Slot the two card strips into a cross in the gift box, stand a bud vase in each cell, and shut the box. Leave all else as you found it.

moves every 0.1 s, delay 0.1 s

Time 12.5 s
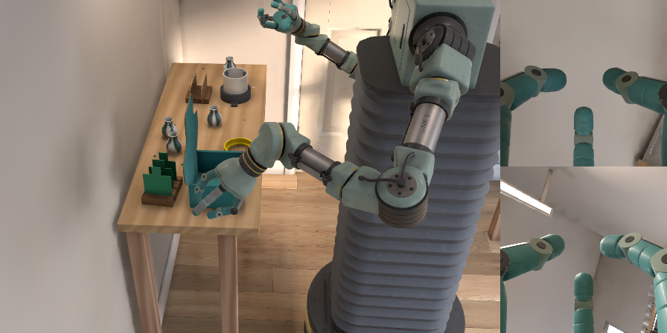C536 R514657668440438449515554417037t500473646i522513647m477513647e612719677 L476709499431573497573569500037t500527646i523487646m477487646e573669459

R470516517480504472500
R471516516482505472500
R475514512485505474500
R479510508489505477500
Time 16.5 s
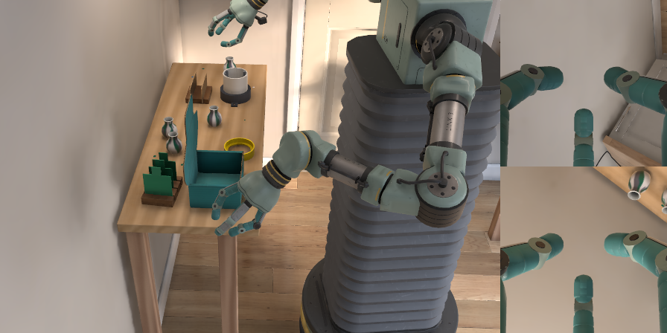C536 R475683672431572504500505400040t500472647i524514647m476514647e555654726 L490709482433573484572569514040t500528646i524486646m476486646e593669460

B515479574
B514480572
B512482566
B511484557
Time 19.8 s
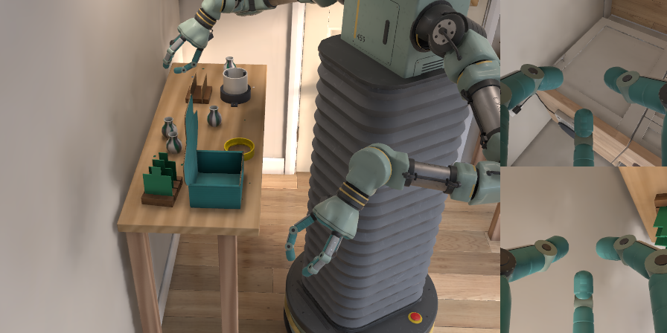C536 R446688634440578485544516412028t500478647i518510647m480511647e501666705 L529709455444573461561569539040t500528646i524486646m476486646e633668473

R511531550525487490500t500508497i488493495m511494495
R512532551524487492500t500502500i499499500m502499500
R512533551522486493500t500507497i491495495m510494495e520491524
R513532551520485494500t500498501i503502501m498501501
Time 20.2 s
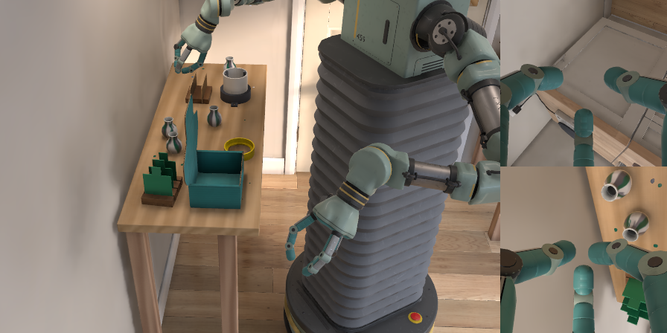C536 R450701653450587501560536429015t500483646i512507645m487508645e507660714 L529709456444573461561569539040t500528646i524486646m476486646e633668473

R512531551520485493500t500498501i504502502m497502501
R512530550520486488500m495503503
R511529548521487482500
R510528545521488478500
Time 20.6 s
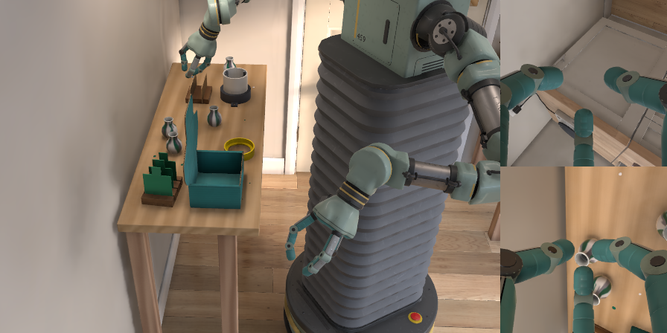C536 R455713672459590516577543452019t500482646i515509646m485509646e514655723 L529709456444573460561569539040t500528646i524486646m476486646e633668473

R509527543521489476500
R508527541520489476500
R508528540519489476500
R508529539518489476500
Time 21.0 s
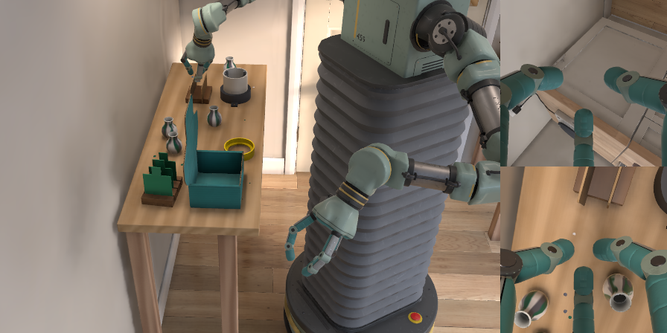C536 R458724689484592536593526475020t500482646i515509647m485509647e513657721 L529709456444573461561569539040t500528646i524486646m476486646e632669473

R508528536516489478500
R506523528512491482500
R504516519509493488500
R502508509505496494500
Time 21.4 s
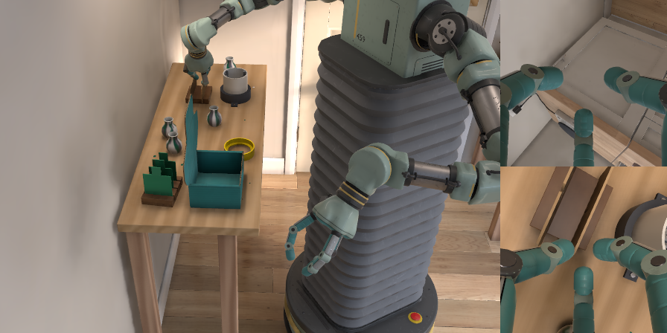C536 R461734701502586551599503490020t500482646i515509647m485509647e511664717 L529709456444573460561569539040t500528646i524486646m476486646e632669473

hold
R502499501
R502499500500500500500
hold
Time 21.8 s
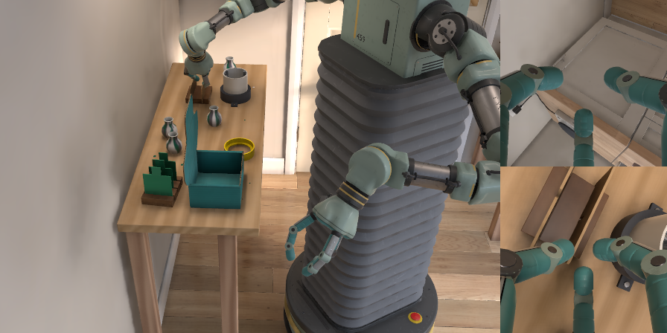C536 R461735703504584554600500493020t500482646i515509647m485509647e510666715 L529709456444573460561569539040t500528646i524486646m476486646e633668473

R501499501
R501501506
R501504511500501500500
R502511514
R502516514
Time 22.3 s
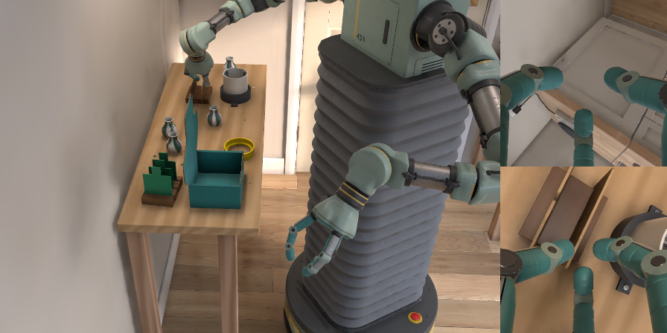C536 R461736705504584554600500493020t500482646i515509647m485509647e511665716 L529709456444573460561569539040t500528646i524486646m476486646e633668473

R502518513
R502517512t500504500i496498500m504498500
R501513510m505497500
R502510508t500504500i495497500m505497500
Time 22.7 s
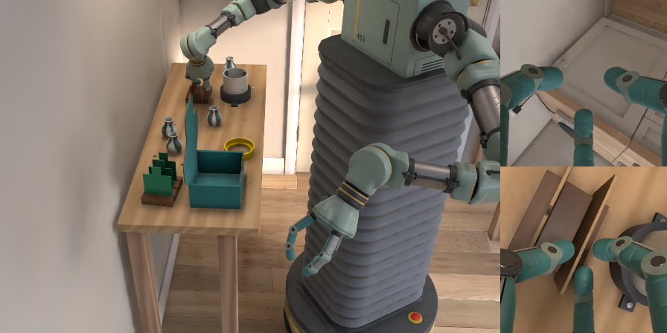C536 R462743710505584554600499492018t500483646i515508647m485509647e512667716 L529709456444573460561569539040t500528646i524486646m476486646e633669473

R501505504t500504501i495497500m505497500
Rt500504501i495497500m505497500
Rt500505500i495497500m505497500
Rt500501499m506497499
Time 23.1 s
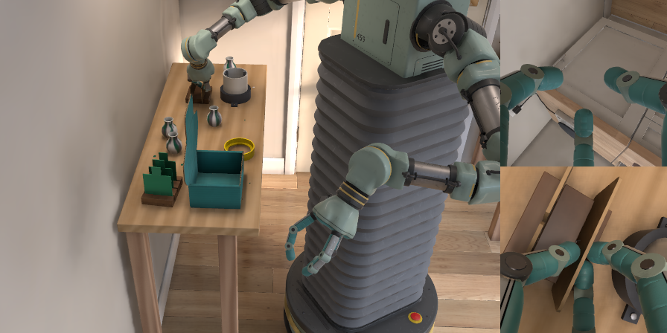C536 R462746712505584554600500492006t500488647i509505647m491505647e513669716 L529709456444573460561569539040t500528646i524486646m476486646e633669473

Rt500506497i494496496m507496496
R501497501t500511494i488493491m511492491
R501490501t500515492i484490488m515490488
R501480500i485491489m514491489
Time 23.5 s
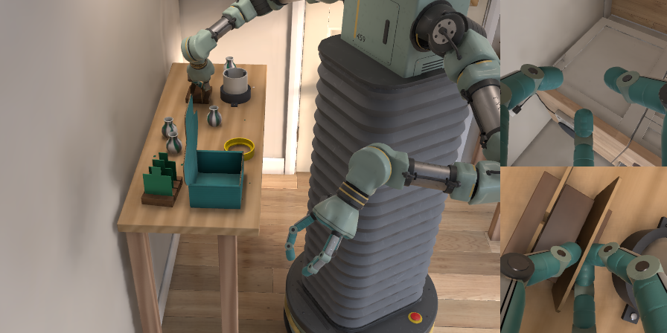C536 R462746712504584554600500492001t500489647i507504646m494504647e513668716 L529709456444573460561569539040t500528646i524486646m476486646e632669473

R502469500500499500500m514490490
R502463500500496500500t500514493
R503466501500486500500
R504474502499476500500
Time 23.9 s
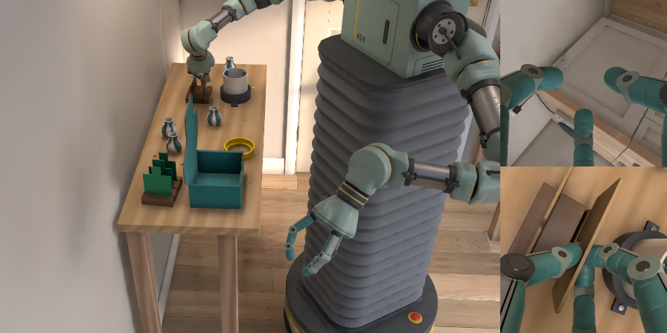C536 R462736712503584554600500494000t500490646i506504646m495504646e513662719 L529709456444573460561569539040t500528646i524486646m476486646e632669473

R506482503500470500500m515491490
R505485505500468500500
R503488506500467500500
R501491507500467500500t500513493
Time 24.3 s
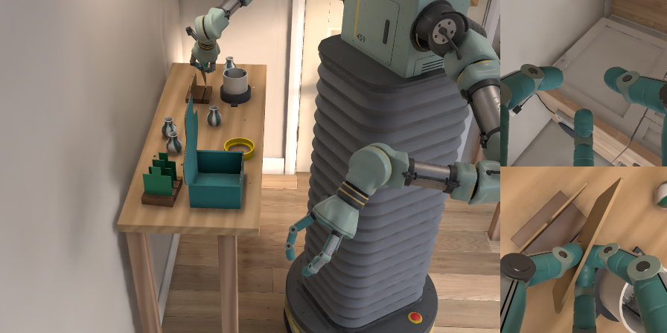C536 R463729713485584552596500528000t500491646i506504646m495504646e518650727 L529709456444573460561569539040t500528646i524486646m476486646e633669473

R499495507500467500500
R497499508500467500500
R496501508499467500500
R496502508499467500500
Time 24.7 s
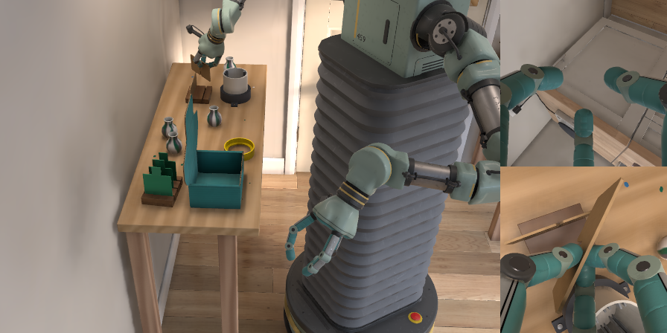C536 R461727715464584541575500566000t500491646i506504646m495504646e522636732 L529709456444573460561569539040t500528646i524486646m476486646e632669473

R496502507499467500500
R496502507499467501500
R496500506499468501500
R497499506500471500500
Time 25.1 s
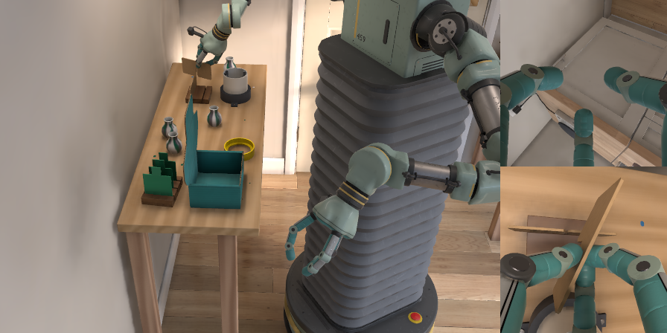C536 R459728717450584523541500591000t500491646i506504646m495504646e524625732 L529709456444573460561569539040t500528646i524486646m476486646e632669473

R499498504500477500500
R500498503499484500500
R501498502499492500500
hold
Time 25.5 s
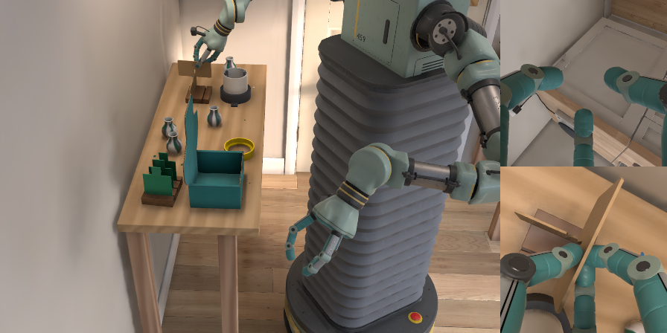C536 R457728719446584506511500599000t500491646i506504646m495504646e526620732 L529709456444573460561569539040t500528646i524486646m476486646e632669473

hold
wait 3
R502498499
hold
hold
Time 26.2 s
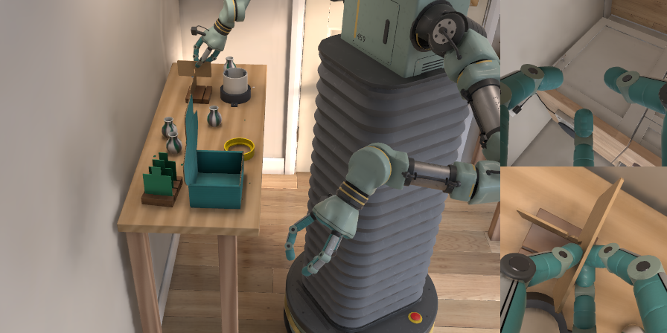C536 R457728719446584504509501600000t500491646i506504646m495504646e526620732 L529709456444573460561569539040t500528646i524486646m476486646e632669473

hold
R501499498499498503500
R501500496498497505500
R501501495498496505500
R501503497499497504500
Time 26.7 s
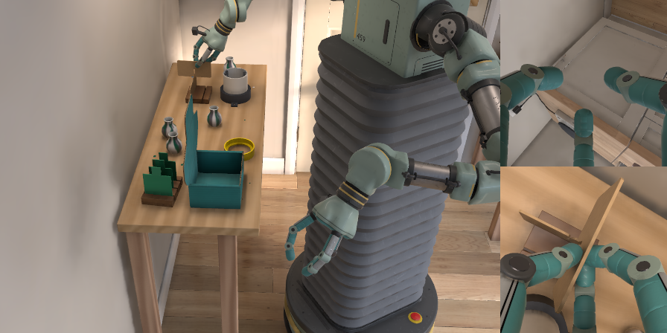C536 R457728718444583502507502600000t500491646i506504646m495504646e527621733 L529709456444573460561569539040t500528646i524486646m476486646e632669473

R501506498
R501509499
R501512500
R502516500
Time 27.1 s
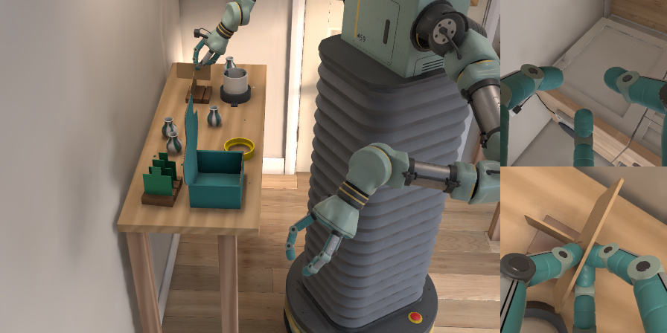C536 R457731717441581500504503600000t500491646i506504646m495504646e527624734 L529709456444573460561569539040t500528646i524486646m476486646e632669473

R502519500
R502521500
R501518501
R501513500t500510495i489493493m511492493
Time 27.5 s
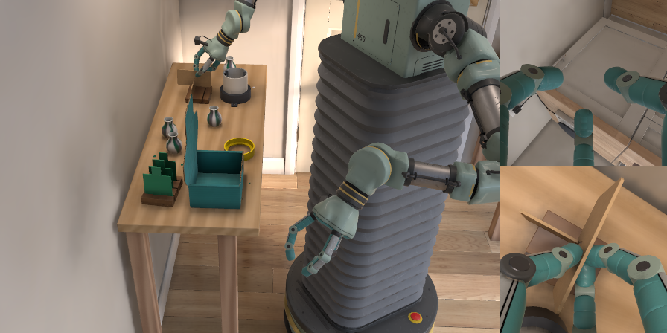C536 R457738717441581500504503600000t500491646i506504646m495504646e526630734 L529709456444573460561569539040t500528646i524486646m476486646e632669473

Rt500503499i496498498m504497498
R502501500t500499500i501500500m499500500
Rt500498500i502501500m498501500
Rt500497499i503501499m497501499
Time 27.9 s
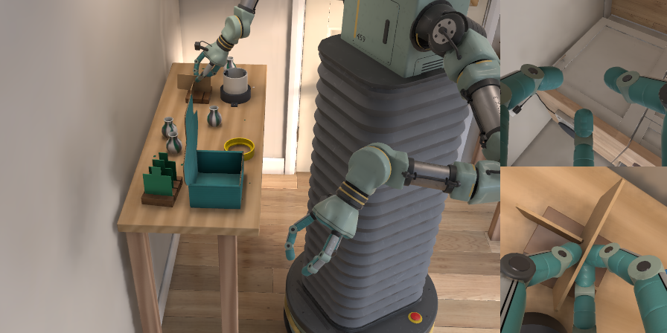C536 R457741717441581500504503600002t500489647i507505646m494505647e525634733 L529709456444573460561569539040t500528646i524486646m476486646e632669473

Rt500497499i503502499m497502499
Rt500496499i505502500m494503500
Rt500498500
Ri503501501m496501501
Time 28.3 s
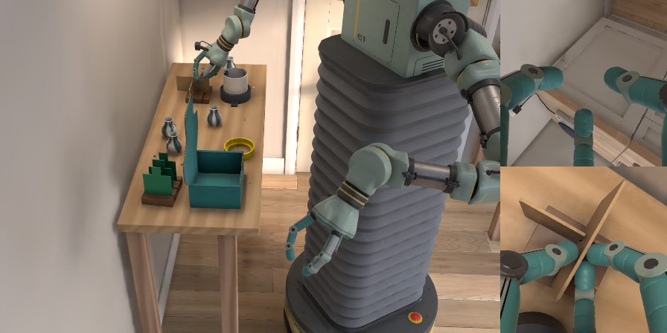C536 R457741717441581500504503600010t500485646i510507645m490507646e525634733 L529709456444573460561569539040t500528646i524486646m476486646e632669473

hold
hold
R507491500
R512483500499501500500m501499500
R514479500496506498500t500504499i495497498m505497498
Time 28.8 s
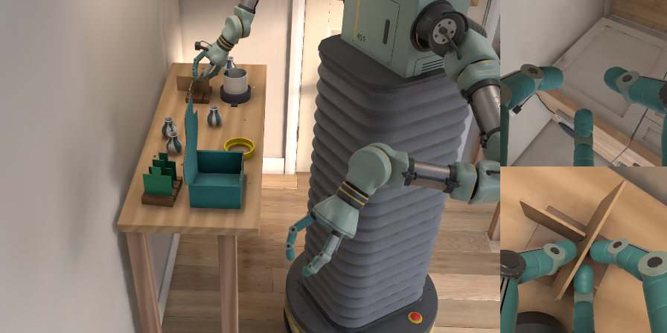C536 R458741717441581500504503600015t500484646i513508646m486508647e525633733 L529709456444573460561569539040t500528646i524486646m476486646e632669473

R512481498492512495500t500501500i501500500m501500500
R506486496487518491500t500504498i495497497m506497497
R500490495485523489500t500499501i502501501m498501501
R495493494485526488500m498501501
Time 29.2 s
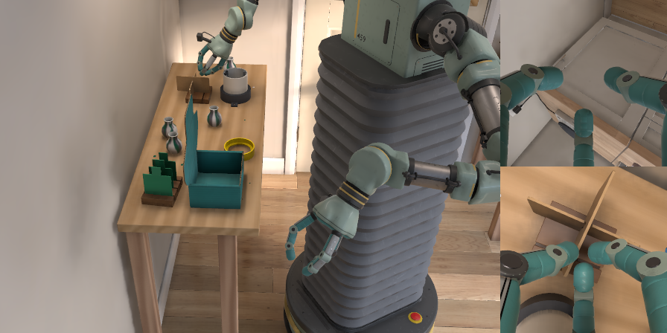C536 R462734716446584500518511598010t500487646i511506645m489506646e527625734 L529708456444573460561569539040t500528646i524486646m476486646e632669473

R492495493486528488500
R491497492486529488500
R491497492487530488500
R492497492488530488500
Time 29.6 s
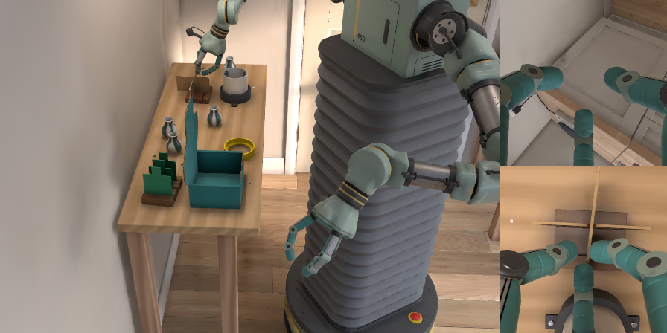C536 R459733714459591501552523582013t500486647i512507646m488507646e522623731 L529709456444573460561569539040t500528646i524486646m476486646e632669473

R492496492489530488500
R492497491491530487500
R492497491492530487500
R492498492493531488500e503557500
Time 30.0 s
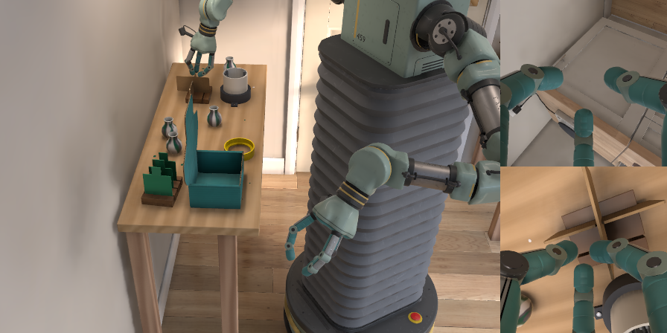C536 R455733711474597501582521553013t500486647i513507646m488507647e521630730 L529709456444573460561569539040t500528646i524486646m476486646e632669473

R492499494495531488500
R493502494497530488500
R495504495498527489500
R497503496499521491500
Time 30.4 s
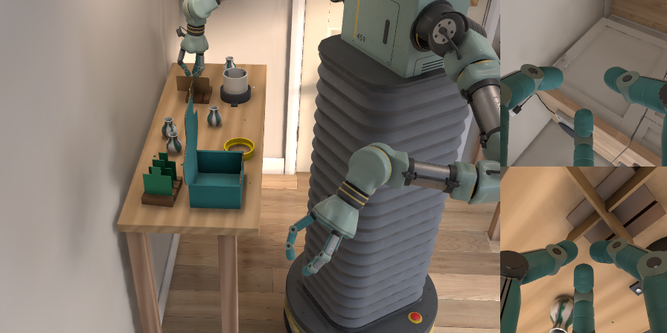C536 R452733708491600500599509514013t500486647i513507646m488507647e521650729 L529709456444573460561569539040t500528646i524486646m476486646e632669473

R499502498500515494500
R501500499501508497500
hold
hold
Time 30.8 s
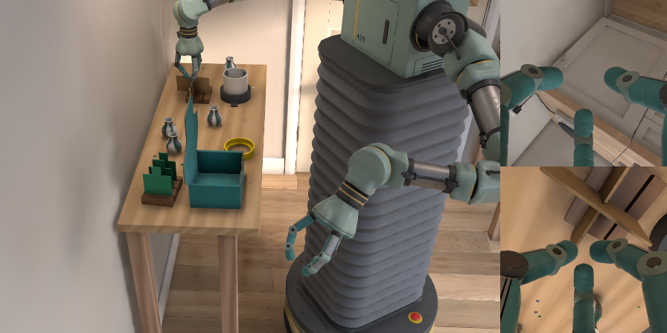C536 R451734707500600500600500492013t500486647i513507646m488507647e518657725 L529709456444573460561569539040t500528646i524486646m476486646e632669473

hold
R501499500
R501500500
R501507500
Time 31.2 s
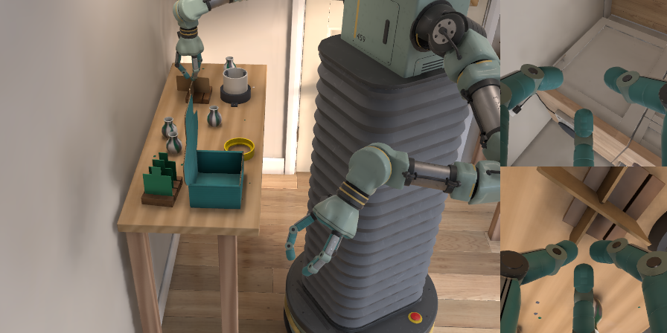C536 R451734707500600501600500492013t500486647i513507646m488507647e518658725 L529709456444573460561569539040t500528646i524486646m476486646e633669473

R500514500499501499500
R500518500
R500517500t500505500i497498500m503498500
R501515500t500506500i496498500m504498500
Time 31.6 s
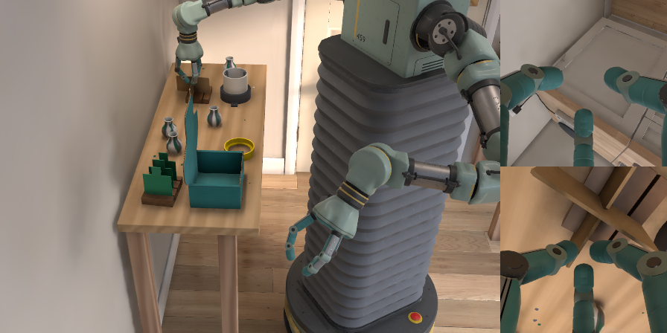C536 R451740707501600500600499491013t500486647i513507646m488507647e517661723 L529709456444573460561569539040t500528646i524486646m476486646e632669473

R502513499t500506500i496498500m504497500
R502508500i496498500m504497500
Rt500501499i501500500m504497500
Rm505496500
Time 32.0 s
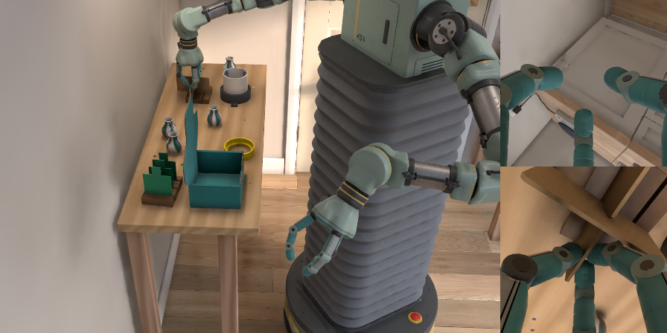C536 R451744707501600500600499491004t500490648i508506647m492506647e517665721 L529709456444573460561569539040t500528646i524486646m476486646e632669473

Rt500509496i493495496m507495495
Rt500516492i484490490m514490489
R501498500t500520488i479487485m519487483
R501491500t500519489i482487486m519486484
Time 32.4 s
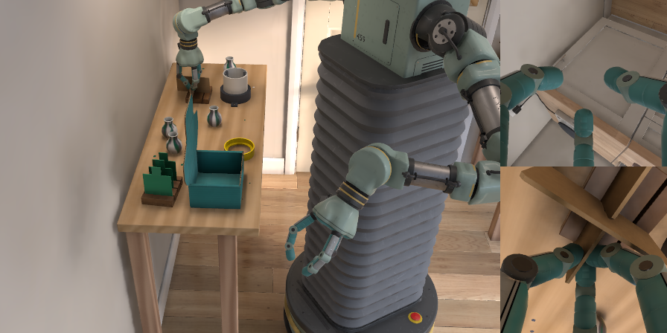C536 R451745707501600500600499491000t500492647i506505645m495505646e517665721 L529709456444573460561569539040t500528646i524486646m476486646e632669473

R501483500i483487487m518486485
R501474499t500518490
R501470496500502500500i482488487m518487486
R496471481500512500500
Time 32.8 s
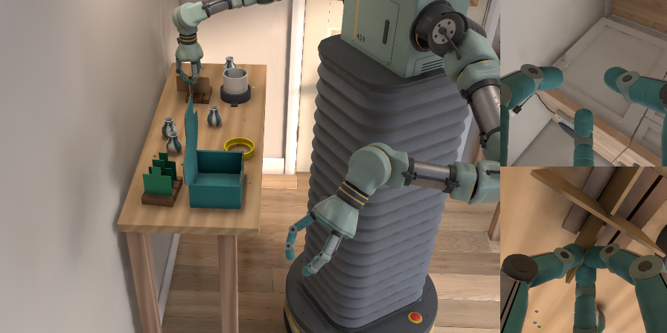C536 R451739707501600500600499491000t500492647i506505645m495505646e517662723 L529709456444573460561569539040t500528646i524486646m476486646e632669473

R492475465500523500500
R491479453499531500500
R494480451500533500500
R500480452500534500500
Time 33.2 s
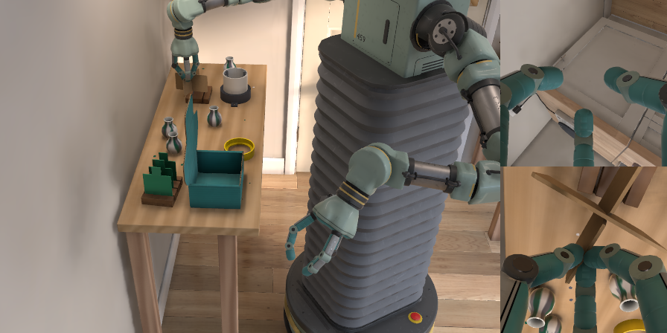C536 R448730694501600499593499463000t500492647i506505645m495505646e514660721 L529709456444573460561569539040t500528646i524486646m476486646e632669473

R505481453500534500500
R511482455500534500500
R515483455500534500500
R518484456500534500500
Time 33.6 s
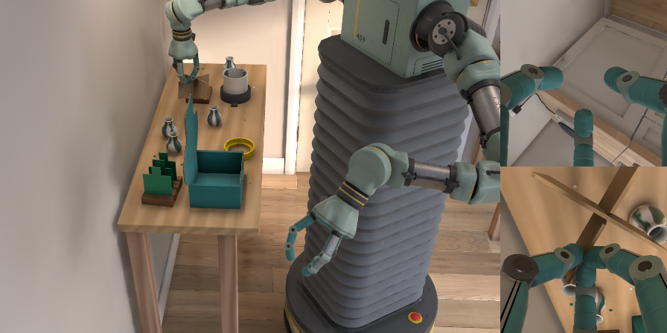C536 R450723677500600500568500427000t500492647i506505645m495505646e509661716 L529709456444573460561569539040t500528646i524486646m476486646e633669473

R521485456499534500500
R523487456499534500500
R525489456499534500500
R526491456500534500500
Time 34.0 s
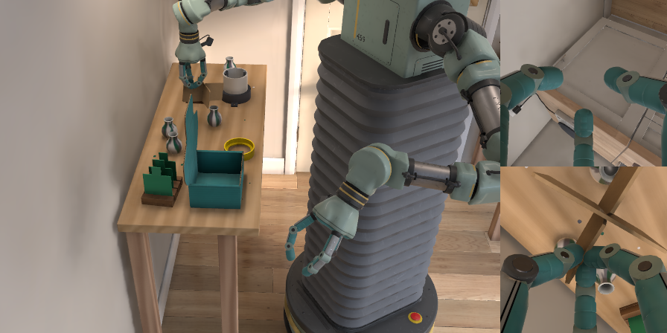C536 R458719660500600500531500405000t500492647i506505645m495505646e506660713 L529709456444573460561569539040t500528646i524486646m476486646e633669473

R526492456500534499500
R526493455499534499500
R525494454499534500500
R525496454500534500500
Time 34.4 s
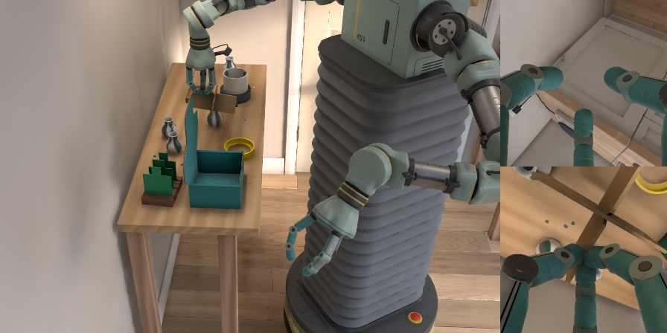C536 R467716643500600500488500401000t500492647i506505645m495505646e500661707 L529709456444573460561569539040t500528646i524486646m476486646e633669473

R524497454500534500500e481507467
R523498453500534500500m518487485e480506463
R522499452499534500500e481506460
R520500452499534499500e481504458
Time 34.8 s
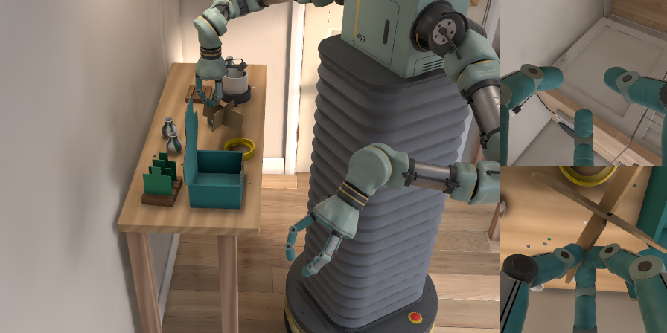C536 R476715625499600500448500415000t500492647i506505645m495505646e494662695 L529709456444573460561569539040t500528646i524486646m476486646e633668473

R517501453499534499500e483504456
R515503453500534500500
R513503454500534500500
R510504455499534500500
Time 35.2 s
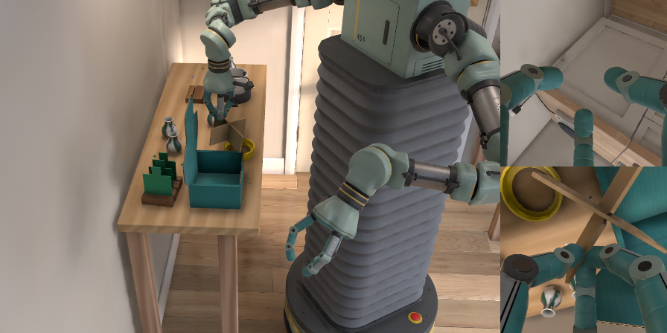C536 R482717607500600501417500445000t500492647i506505645m495505646e487664679 L529709455444573461561569539040t500528646i524486646m476486646e633669473

R506504457499533500500
R502505461499532500500
R499504467500530500500e497503464
R498503477499524500500
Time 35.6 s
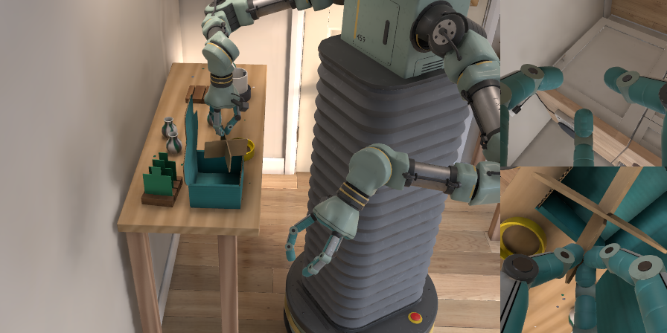C536 R484719591500600500401500484000t500492647i506505645m495505646e483663663 L529709455444573461561569539040t500528646i524486646m476486646e633668473

R498502485499516500500
R498501494499508500500
hold
R500498501500501501500
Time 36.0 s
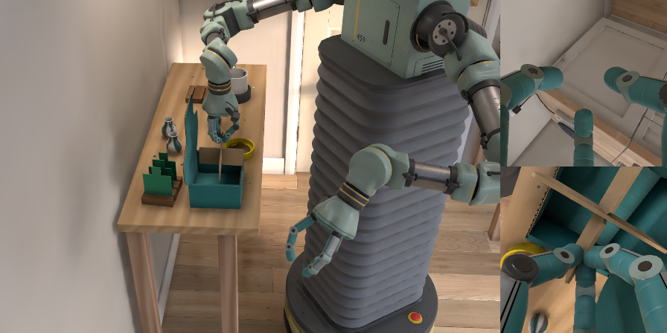C536 R483720586500600500400500504000t500492647i506505645m495505646e483664656 L529709455444573461561569539040t500528646i524486646m476486646e633668473

hold
hold
hold
hold
hold
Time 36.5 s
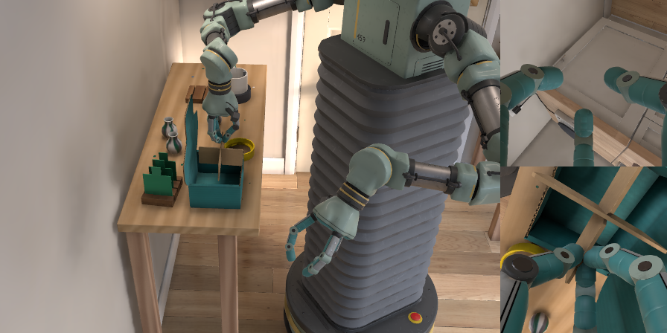C536 R483720585500600500400500504000t500492647i506505645m495505646e483663656 L529709455444573461561569539040t500528646i524486646m476486646e633668473

R500499503
hold
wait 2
R499496496500499499500
R497493489500498497500
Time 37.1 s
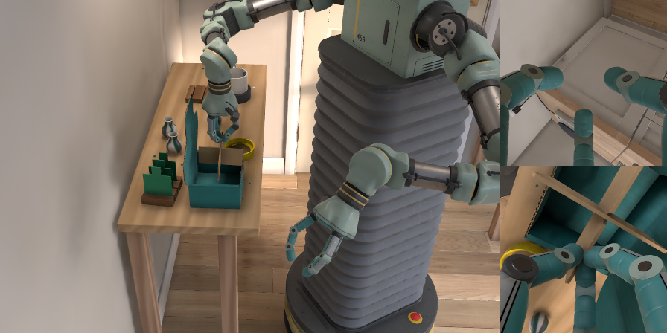C536 R482720586500600500400500504000t500492647i506505645m495505646e483663656 L529709455444573461561569539040t500528646i524486646m476486646e633668473

R495490483499497496500
R494490481499497496500
R495497486499498497500
R497505494500499498500
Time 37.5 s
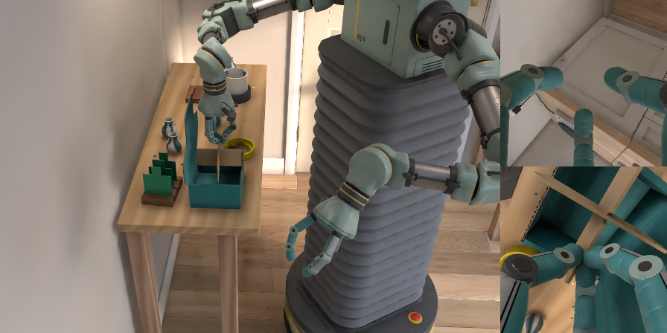C536 R481717580504600500400504501000t500492647i506505645m495505646e482662651 L529709455444573461561569539040t500528646i524486646m476486646e633668473

R500509502
R501508507
R501508510
R501507510
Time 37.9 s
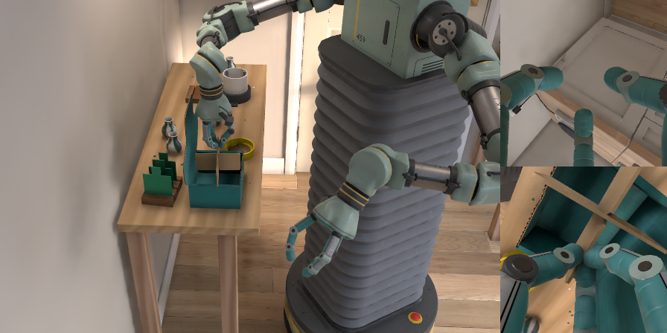C536 R480720579506600500400506500000t500492647i506505645m495505646e483663649 L529709455444573461561569539040t500528646i524486646m476486646e633668473

R501508509
R501508508
R501508508
R500507507
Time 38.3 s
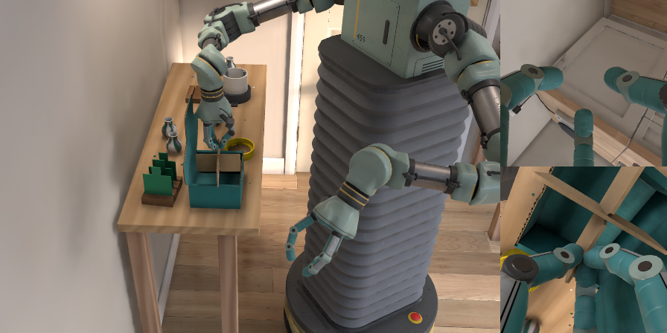C536 R480723582506600500400506500000t500492647i506505645m495505646e484666652 L529709455444573461561569539040t500528646i524486646m476486646e633668473

hold
R501501503
hold
hold
